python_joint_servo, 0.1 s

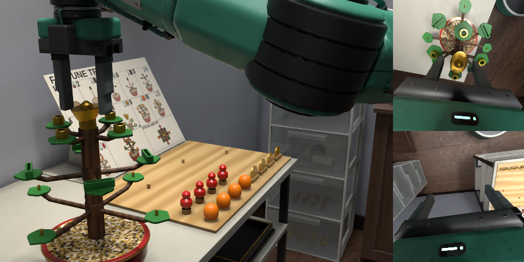R joints 155 75 -127 119 -64 105 -138, 410 -407 343, 0 0 -100, 0 100 0, 110. L joints 105 64 -87 83 -85 107 -70, 596 501 292, 0 0 -100, -100 0 0, 60. Torso joints 582. Base. Camera 184 998 431, 41 -87 -28, -91 -42 -1
right.servo_j([2.702, 1.305, -2.225, 2.075, -1.123, 1.839, -2.405])
right.gripper.move(0.110)
left.servo_j([1.835, 1.125, -1.523, 1.454, -1.484, 1.867, -1.227])
left.gripper.move(0.060)
torso.move(0.582)
base.move(0.000, 0.000, 0.000)

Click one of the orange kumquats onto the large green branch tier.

left.servo_j([1.861, 1.103, -1.511, 1.445, -1.485, 1.903, -1.204])
